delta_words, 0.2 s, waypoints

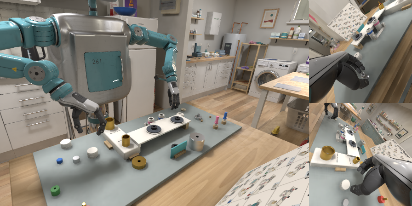R -203 314 490, 2 100 0, 100 -2 0, 48, tips 15 15 125, 24 78 126, 6 78 126. L 126 394 911, 1 100 -4, -35 4 94, 29, tips 15 -25 124, 24 -69 126, 7 -69 126. Base. Camera 436, 2 39 92, 100 -5 0

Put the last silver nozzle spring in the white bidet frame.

R right 0 open 1t500500500i500500500m500500500 L down 1 tipaway 0 open 1t500500501m500500500 B500500500
